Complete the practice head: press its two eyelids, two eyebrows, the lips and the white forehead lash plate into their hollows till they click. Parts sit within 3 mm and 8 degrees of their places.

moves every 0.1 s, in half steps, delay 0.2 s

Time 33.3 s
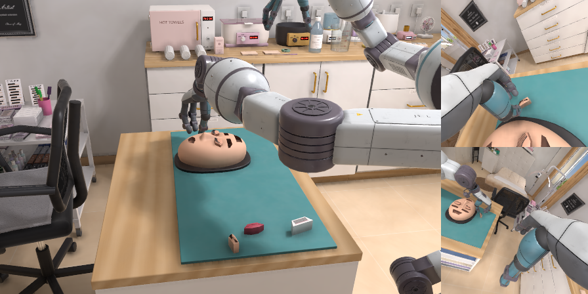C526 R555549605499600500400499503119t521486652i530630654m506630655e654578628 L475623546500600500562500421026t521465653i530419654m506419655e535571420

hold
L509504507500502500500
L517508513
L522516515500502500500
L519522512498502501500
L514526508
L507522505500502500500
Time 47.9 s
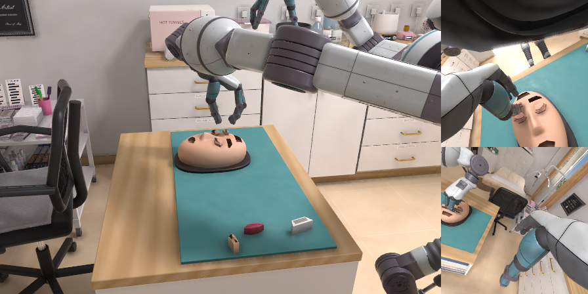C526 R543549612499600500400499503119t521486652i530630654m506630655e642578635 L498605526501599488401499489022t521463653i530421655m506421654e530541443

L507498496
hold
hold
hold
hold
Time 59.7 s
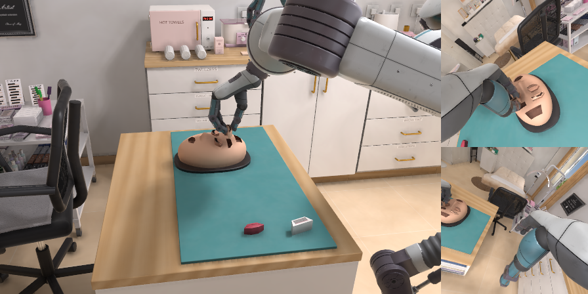C526 R542549613499600500400499503119t521486652i530630654m506630655e640578635 L500605514500600499599500513008t522455653i530428655m505426654e529522407

L501504502500498500500
L501508502
L500510504500498500500
L500512504500498500500
L500512504
L498512501500498500500
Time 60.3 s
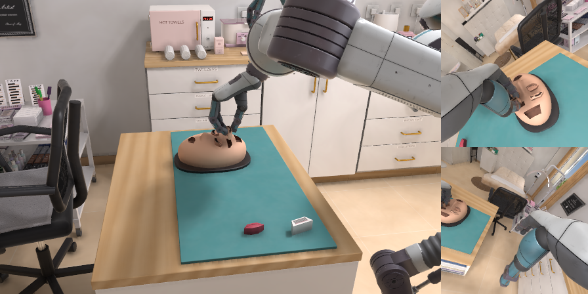C526 R542549613499600500400499503119t521486652i530630654m506630655e640578635 L500607515500600499599500515008t522455653i530428655m505426654e529523408

L500512500
L500512500
L500512500
L500512500
L500512500
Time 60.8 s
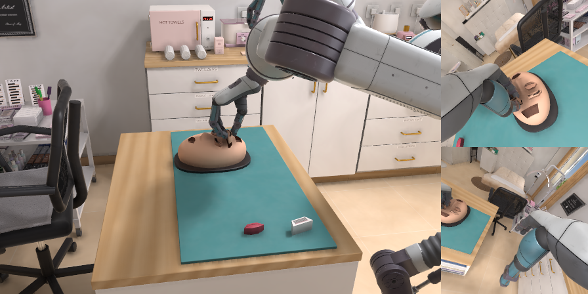C526 R542549613499600500400499503119t521486652i530630654m506630655e640578635 L500610515500600499599500515008t522455653i530428655m505426654e528525409

L500512500e500500500
L500512500
L500512500
L500512500
L500500500
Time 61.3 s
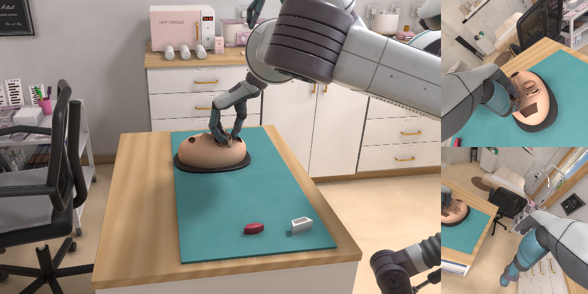C526 R542549613499600500400499503119t521486652i530630654m506630655e640578635 L500613515500600499599500516008t521455653i530428655m505426654e528526409

hold
hold
hold
hold
hold
Lt501489497
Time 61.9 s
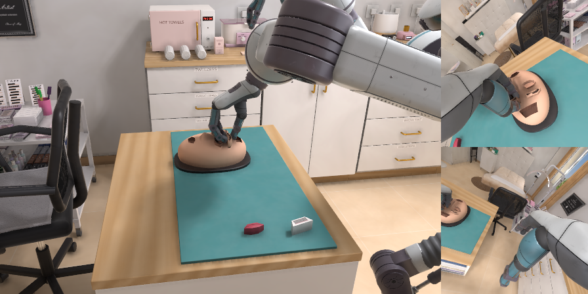C526 R542549613499600500400499503119t521486652i530630654m506630655e640578635 L500613515500600499599500516008t521455653i530428655m505426654e528526409

Lt500495499i500504499m500502499
Lt500500499i500499500m500499500
Lt500500499
Lt500500499i500499500m500499500
Lt500501500i500499500m500499500
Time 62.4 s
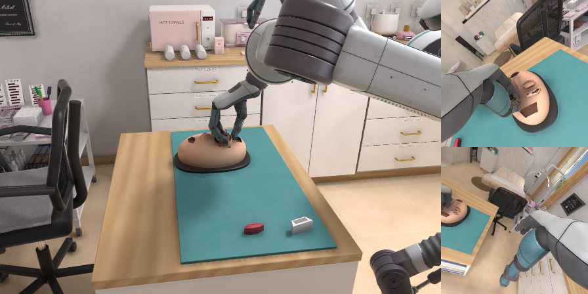C526 R542549613499600500400499503119t521486652i530630654m506630655e640578635 L500613515500600499599500515011t521457653i530427655m505425654e528526409

Lt500501500i500498500m500497500
Lt500506500i500493500m500493500
Lt500506500i500493500m500492500
Li500496500m500492501
L500502500t500502500
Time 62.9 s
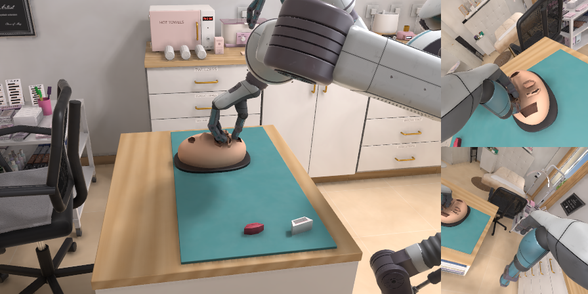C526 R542549613499600500400499503119t521486652i530630654m506630655e640578635 L500613515500600499599500515020t521462653i530422655m506421653e528526409

L499500498m500495501
L497500499m500495502
L497496499i499500500
L497492499
L500488496510500501500
L505486493525500504500m500500501
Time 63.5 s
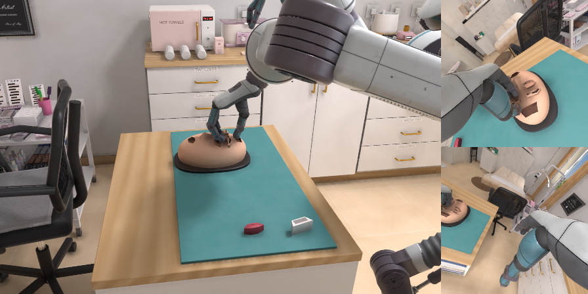C526 R542549613499600500400499503119t521486652i530630654m506630655e640578635 L500612515500600499599500515024t521464653i530421655m506417654e528526409

L509488488531502505500m500504499
L511494484527502503500i501500500m500506499e502512436
L508498490517500502500e502508460
hold
hold
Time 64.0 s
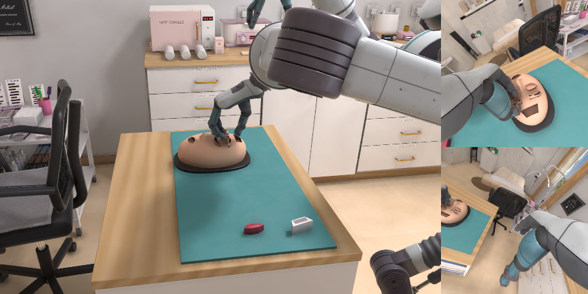C526 R542549613499600500400499503119t521486652i530630654m506630655e640578635 L502610513497598518599500515023t521464653i530421655m506419654e528529395

hold
L502502499500502500500t500501500i500501500
L501502497t500497500i500504500m500504500
L499504498i500505500m500505500
Lt500496500i500505500m500505500
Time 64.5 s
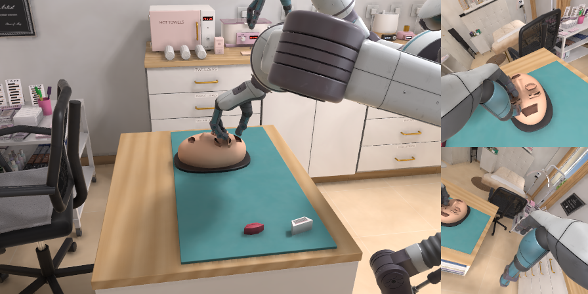C526 R542549613499600500400499503119t521486652i530630654m506630655e640578635 L502610514497598520599500514023t521464653i530421655m506421654e528529395

L501504502t500496500i500505500m500505500
L500504500i500505500m500505500
L500504500t500497500i500505500m500505500
Lt500497500i500506500m500505500
L500504500t500496500i500506500m500505500
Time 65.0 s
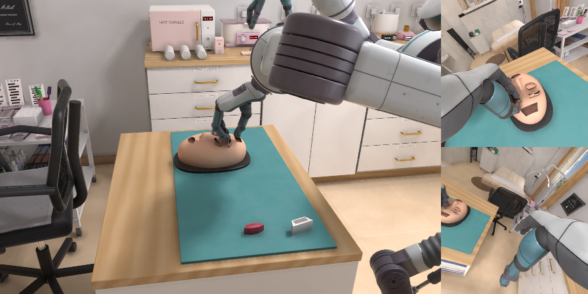C526 R542549613499600500400499503119t521486652i530630654m506630655e640578635 L502611514497598520599500514009t521459653i530429655m506429654e527530395

L500506500t500496500m500505500
L500510500t500496500m500503500
L500514500t500496500
L503520501t500496500
L503524501t500496500
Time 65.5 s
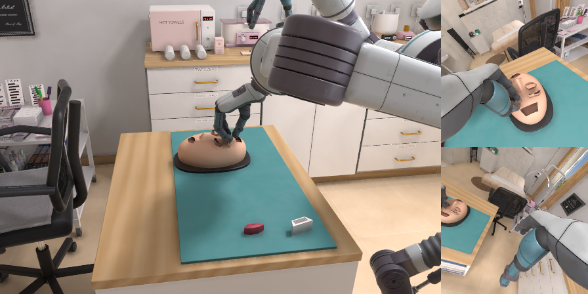C526 R542549613499600500400499503119t521486652i530630654m506630655e640578635 L502611514497598520599500514000t521453653i530435655m506436654e527531395

L503528501t500499500i499504499m500499501
L503532501t500496498i499506498m500500501
Lm500499501
Lt500499499i500504498
hold
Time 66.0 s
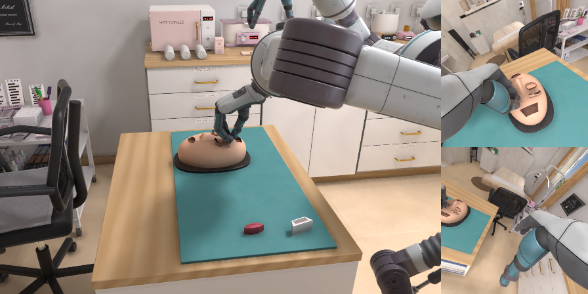C526 R542548613499600500400499503119t521486652i530630654m506630655e640578635 L501612514495598521599502515000t521450653i530435655m506439653e527532395

hold
L504502486497508499500i499503499m500497501e505492481
L503478466497518502500t500503500i499498500m500492502e516476449
L504472435496530505500t500511501i500488501m500484502e526478406
L508476407492542507500t500516501i500481501m500480501e536490375
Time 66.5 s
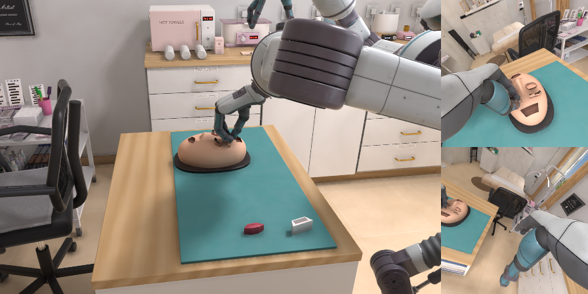C526 R542549613499600500400499503119t521486652i530630654m506630655e640578635 L502611512495598520599503511000t521451652i530435655m506437654e528530391

L511492385490554506500t500514501i500483500m500484500e550500343
L509504377490560506500i500491499e563508335
L509510374491562505500e577514334
L510514376490560503500e582522347
L510518378490558503500e587520363
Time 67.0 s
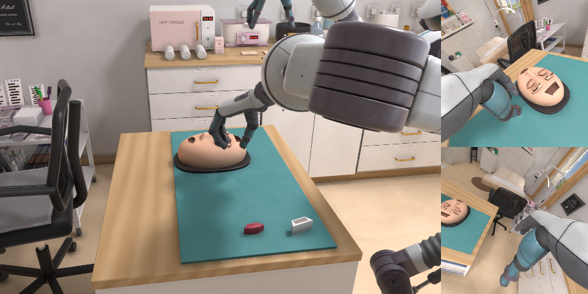C526 R542549613499600500400499503119t521486652i530630654m506630655e640578635 L504609486496599514595508469031t521467654i530416655m506416655e541529354

L510522383490558503500e586520382
L506520392492554502500e581518401
L507520401493548500500e572518421
L505522406493546500500e563530430
L505524409495546499500e557556434
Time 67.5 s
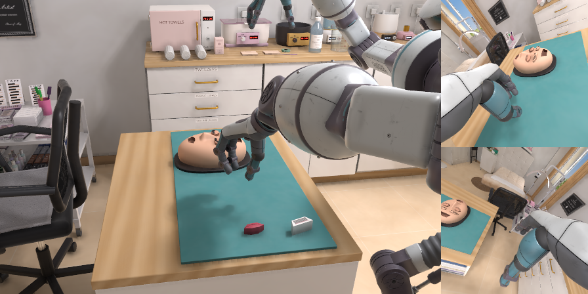C526 R542549613499600500400499503119t521486652i530630654m506630655e640578635 L506614457497600507568507427032t521468654i530416655m506415655e562535326

L505528414494542497500e547564445
L505526425494536497500e537548460
L505522441495530499500
L502520457496522498500
L501520469496516498500
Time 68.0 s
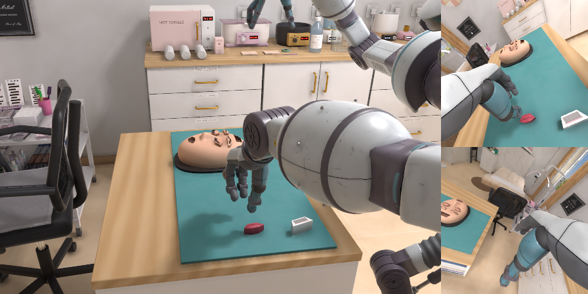C526 R541549613499600500400499503119t521486652i530630654m506630655e640578635 L508620435499600502538502408032t521468654i530416655m506415655e573547313

L500516479497510499500
L500512488
L502508496499502498500
hold
hold
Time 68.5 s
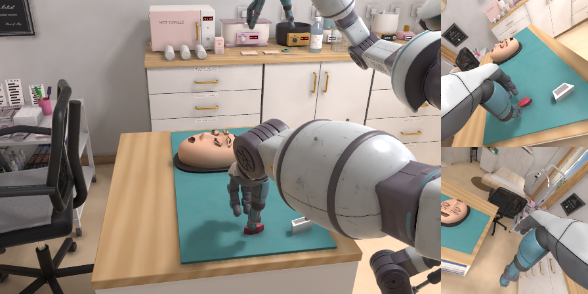C526 R541549613499600500400499503119t521486652i530630654m506630655e640578635 L508624429500600500528500404032t521468654i530416655m506415655e575550311

hold
hold
L508502502
L517506506
L521514508
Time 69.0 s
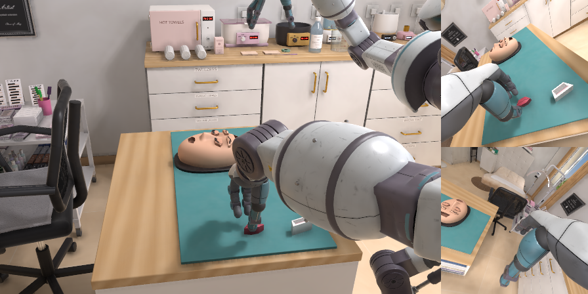C526 R542549613499600500400499503119t521486652i530630654m506630655e640578635 L509624429500600500528500404032t521468654i530416655m506415655e575550311

L518520508
L512522505e498502501
L506520503e498498501
L503514501
L503510501
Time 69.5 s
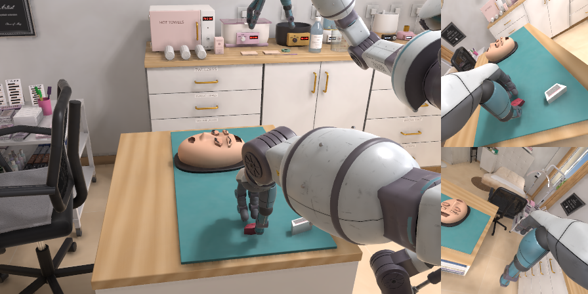C526 R542549613499600500400499503119t521486652i530630654m506630655e640578635 L513628431500600500528500404032t521468654i530416655m506415655e575551311

hold
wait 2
L499502498t500494500i500503500m500504500
L499504498t500493500i500505500m500505500
L500504500t500493500m500505500
Lt500494500i500505500m500505500
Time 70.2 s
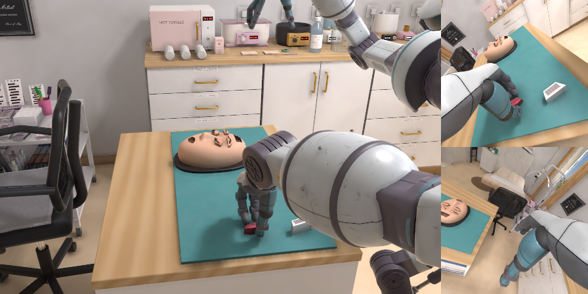C526 R542549613499600500400499503119t521486652i530630654m506630655e640578635 L513630431500600500528500404025t521464654i530418655m506418655e575551311

Lt500495500i500505500m500505500
Lt500495500i500505500m500505500
Lt500497498i500502499m500501499
Lt501491497i500504498m500501498
Lt501486495i500507497m500503498
